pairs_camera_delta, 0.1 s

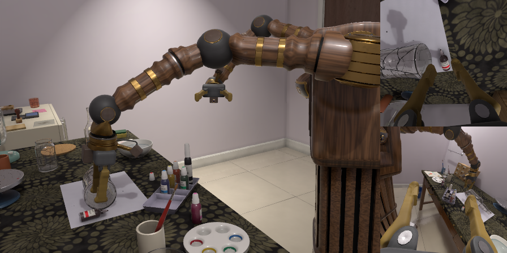R 83 -105 1181, -8 32 -95, -100 0 8, 100. L -226 162 822, -14 95 27, 44 31 -84, 34. Camera 418, -6 -97 -25

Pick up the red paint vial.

R: position x=+0 y=+0 z=+0 rotation rx=+0.0 ry=+0.0 rz=+0.0 | L: position x=-5 y=+38 z=+13 rotation rx=+0.1 ry=-0.1 rz=+0.3
